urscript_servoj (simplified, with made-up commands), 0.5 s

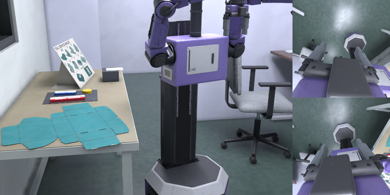R joints 152 11 74 80 14 -125 110, 358 18 395, 0 0 -100, 0 -100 0, 94. L joints 163 -17 -45 91 58 -107 -9, 427 404 338, 0 0 -100, 0 -100 0, 94. Torso joints 590. Base. Camera 1585 -982 585, -87 39 -31, 41 91 -2
right: servoj([2.6588, 0.1902, 1.2909, 1.4005, 0.2402, -2.1809, 1.9143])
right: rq_move(0)
left: servoj([2.8438, -0.2910, -0.7841, 1.5885, 1.0084, -1.8682, -0.1555])
left: rq_move(0)
set_torso([0.590])
set_base([0.000, 0.000, 0.0000])

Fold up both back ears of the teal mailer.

right: servoj([2.6581, 0.1942, 1.2902, 1.4039, 0.2390, -2.1799, 1.9127])
left: servoj([2.8417, -0.2921, -0.7810, 1.5850, 1.0101, -1.8701, -0.1503])
set_base([0.030, -0.003, -0.1752])
